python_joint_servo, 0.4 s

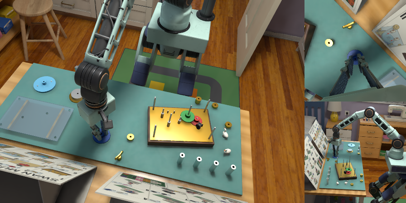R joints 20 48 8 82 -8 51 -68, 591 -145 38, -1 0 -100, 85 -53 -1, 16. Torso joints 279. Base. Camera 980 57 772, -61 -7 -79, -22 97 9
arm.servo_j([0.344, 0.831, 0.141, 1.429, -0.133, 0.897, -1.180])
arm.gripper.move(0.016)
torso.move(0.279)
base.move(0.000, 0.000, 0.000)

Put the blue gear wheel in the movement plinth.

arm.servo_j([0.343, 0.808, 0.141, 1.435, -0.129, 0.912, -1.172])
arm.gripper.move(0.000)
